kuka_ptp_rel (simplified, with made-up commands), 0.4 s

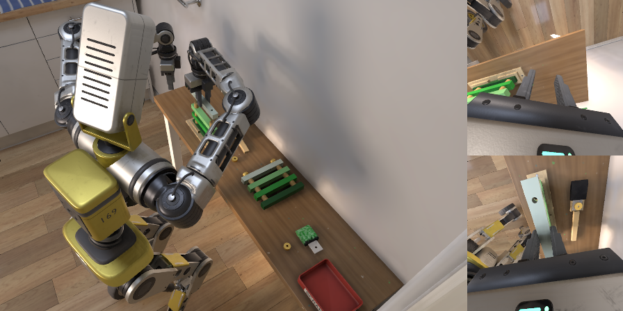R joints 109 -7 -97 65 -69 90 -3, 439 100 178, 0 0 -100, 96 -28 0, 21. L joints 121 54 -121 95 107 -84 -11, 461 304 141, 0 0 -100, 72 69 0, 38. Torso joints 334. Base. Camera -201 -595 973, 50 43 -76, 67 -74 2

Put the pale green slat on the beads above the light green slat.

R: PTP_REL {A1 -1.76, A2 0.19, A3 -1.21, A4 1.15, A5 -1.19, A6 -1.95, A7 0.55}
R: GRIP(0.0)
